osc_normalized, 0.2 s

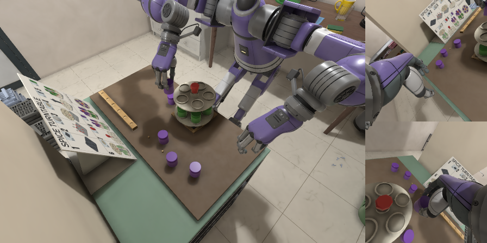R 526 -8 203, 1 0 -100, 94 33 1, 34, tips 15 21 124, 24 69 126, 6 70 125, -10 42 56. L 526 360 203, 0 0 -100, -92 39 -1, 50, tips 15 -14 125, 24 -79 126, 7 -80 126, -10 -41 66. Base. Camera 845 431 652, -41 -47 -79, -73 68 -3

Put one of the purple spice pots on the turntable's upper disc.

[-0.218, 0.043, 0.001, 0.000, 0.000, 0.000, 0.61, 0.000, 0.000, 0.000, 0.000, 0.000, 0.000, 0.000, 0.000, 0.000, 0.000, 0.000, 0.000, 0.000, 0.000, 0.000, 0.000, 0.000, 0.000, -0.05, 0.000, 0.000, 0.000, 0.000, 0.000, 0.000, 0.000, 0.000, 0.000, 0.000, 0.000, 0.000, 0.000, 0.000, 0.000]
